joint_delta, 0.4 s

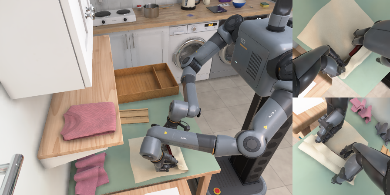R joints 47 12 -69 85 34 -85 74, 484 105 859, -39 -2 -92, 92 4 -39, 80, tips 17 -1 124, 28 95 125, 6 95 125, -13 41 67. L joints 39 31 -37 69 64 -103 22, 508 210 861, -85 -2 -53, -52 19 83, 0, tips 17 -38 123, 24 -51 125, 6 -49 125, -14 -42 56. Torso joints 735. Base. Camera 681 720 1699, -9 -76 -64, -99 16 -5

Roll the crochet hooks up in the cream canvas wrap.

R498528524508535494457494t500503501i500498500m500499500r500500500 L500500500500500500500501t504474489i499516493m500512493r500500501 B500500500
